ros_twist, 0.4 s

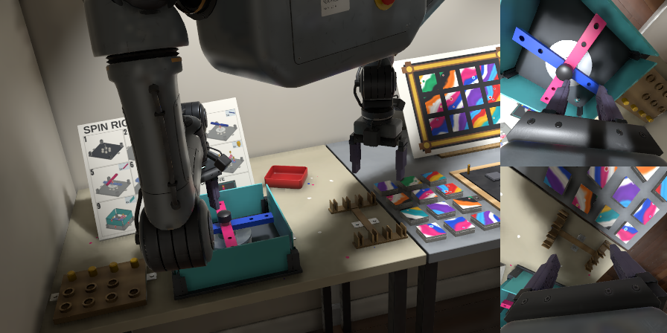R 124 -300 130, 0 0 -100, -94 -33 0, 94. L 306 67 117, 0 0 -100, -1 100 0, 50. Base. Camera -539 500 645, 75 -51 -42, -60 -79 -11

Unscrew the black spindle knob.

right_twist: {linear: {x: 0.000, y: 0.000, z: 0.000}, angular: {x: 0.00, y: 0.00, z: 0.00}}
right_gripper: {position: 0.094}
left_twist: {linear: {x: -0.039, y: -0.089, z: -0.001}, angular: {x: 0.01, y: -0.01, z: -0.24}}
left_gripper: {position: 0.050}
cmd_vel: {linear: {x: 0.000, y: 0.000}, angular: {z: 0.000}}
